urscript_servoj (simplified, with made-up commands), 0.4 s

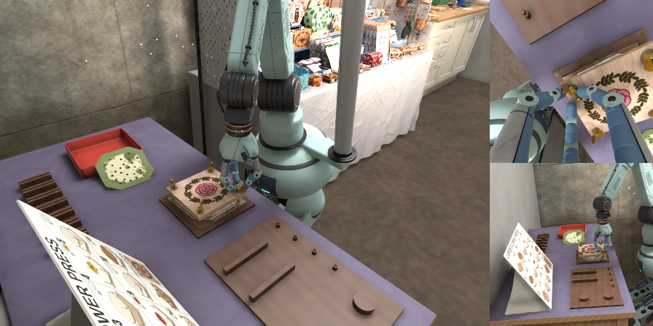R joints -29 -3 134 -9 39 92, 257 146 66, 0 0 -100, 56 -83 1, 20, tips 0 -18 147, 17 9 147, -15 9 146. Torso joints 149. Base. Camera 690 650 560, -56 -62 -54, -75 66 1
servoj([-0.5077, -0.0576, 2.3460, -0.1616, 0.6833, 1.6015])
rq_move(218)
set_thumb([0.000, -0.018, 0.147])
set_index([0.017, 0.009, 0.147])
set_middle([-0.015, 0.009, 0.146])
set_torso([0.149])
set_base([0.000, 0.000, 0.0000])

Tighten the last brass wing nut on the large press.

servoj([-0.5120, -0.0597, 2.3486, -0.1632, 0.6831, 1.8001])
rq_move(220)
set_thumb([0.000, -0.019, 0.147])
set_index([0.014, 0.009, 0.146])
set_base([0.000, 0.000, -0.0002])
